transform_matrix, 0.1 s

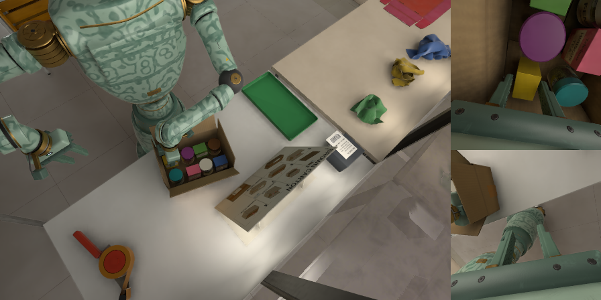R 358 -317 1042, 1 26 -97, -1 -97 -26, 40. L 411 -66 830, -2 -15 -99, 99 -16 1, 46. Base. Camera 811 -87 1765, -32 23 -92, 50 86 5
right matrix: 1.000 -0.011 0.005 0.358 -0.012 -0.965 0.260 -0.317 0.002 -0.260 -0.965 1.042; gripper: 0.040
left matrix: 0.157 0.987 -0.016 0.411 0.977 -0.158 -0.146 -0.066 -0.147 0.007 -0.989 0.830; gripper: 0.046
base: 0.000 0.000 0.000

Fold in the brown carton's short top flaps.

left matrix: 0.157 0.987 -0.016 0.411 0.977 -0.158 -0.146 -0.065 -0.147 0.007 -0.989 0.834; gripper: 0.052
